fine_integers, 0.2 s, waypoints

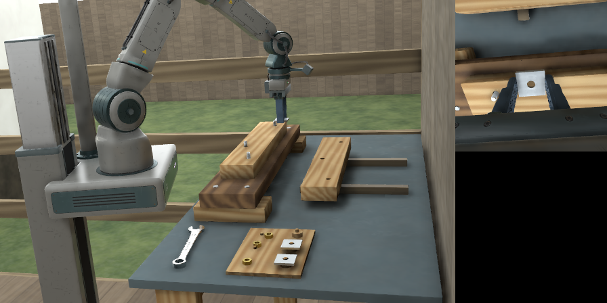R 498 236 156, -1 0 -100, -23 -97 0, 39. Base. Camera 403 -1550 553, -4 96 -27, 100 2 -8
49775,23606,15601,31187,-3707,-98,3889,0,0,0

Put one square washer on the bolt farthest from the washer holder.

49926,28678,15586,31231,-3710,-87,0,-17,0,4
